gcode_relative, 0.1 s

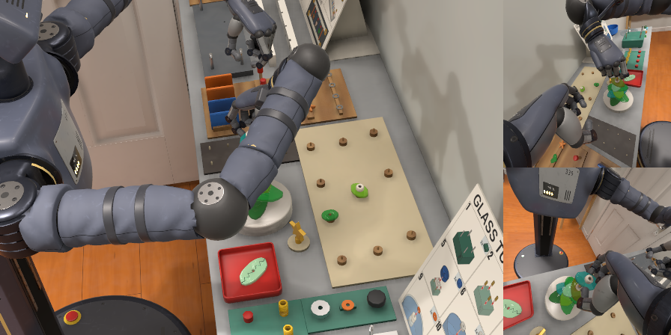R 455 0 1011, -11 -14 -98, -75 66 0, 15, tips 18 26 106, 17 66 108, 6 45 63, -10 43 56, -22 42 51. L 460 180 1057, -22 -26 -94, -74 67 -1, 15, tips 17 -26 106, 17 -68 108, 6 -44 74, -10 -41 66, -21 -39 59. Camera 459 -1107 2012, -1 72 -69, 99 -7 -8

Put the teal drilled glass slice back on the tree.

T1 G91 G1 X0.1 Y0.0 Z-1.6 A0.0 B0.0 C0.0 S0.5
T2 G91 G1 X0.0 Y0.0 Z0.0 A0.0 B0.0 C0.0 S15.3
